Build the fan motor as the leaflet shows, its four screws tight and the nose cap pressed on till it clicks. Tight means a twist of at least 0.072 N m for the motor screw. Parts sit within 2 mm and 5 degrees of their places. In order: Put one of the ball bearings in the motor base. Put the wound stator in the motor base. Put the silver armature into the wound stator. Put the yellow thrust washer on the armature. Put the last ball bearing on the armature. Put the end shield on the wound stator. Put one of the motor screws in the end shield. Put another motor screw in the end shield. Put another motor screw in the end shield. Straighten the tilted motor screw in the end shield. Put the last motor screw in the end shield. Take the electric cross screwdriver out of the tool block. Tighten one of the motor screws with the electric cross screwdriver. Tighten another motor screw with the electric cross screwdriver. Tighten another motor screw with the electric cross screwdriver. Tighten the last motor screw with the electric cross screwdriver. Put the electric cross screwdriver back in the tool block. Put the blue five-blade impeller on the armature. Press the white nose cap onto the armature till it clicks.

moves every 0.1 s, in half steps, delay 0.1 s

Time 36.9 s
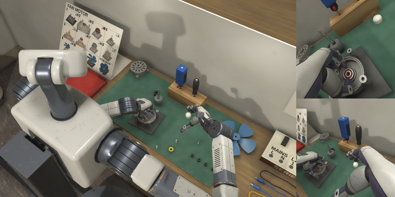C553 R531774430433571521529500596096t515488623i521606624m504606625r487607622l472604602e548739315 L487811459504600498446500416016t514475613i520432613m506455563r490457556l479458551e391786438

Lt502501495i498499496m500500506l501502505
Lt502499496i499502497m500500506r500501503l500501503
Li499502498m500501505r500500502
Lr500500502l500500502
Li499501500m500500502
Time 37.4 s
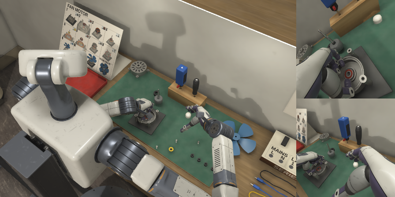C553 R531774430433571521529500596096t515488623i521606624m504606625r487607622l472604602e548739315 L487811459504600498446500416020t517477607i518429608m506456572r490460563l478460556e391786438

L500496500r500500503
L500480502r500500503l500500502
L500460502t500499500r500500503
L500450500r500500501
L500454498
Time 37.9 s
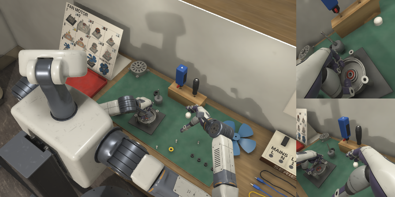C553 R531774430433571521529500596096t515488623i521606624m504606625r487607622l472604602e548739315 L487808459504600498446501416019t517477606i517430608m506456574r490460567l478460559e392786439

L502470500r500500499l501501501
L502486500
hold
hold
hold
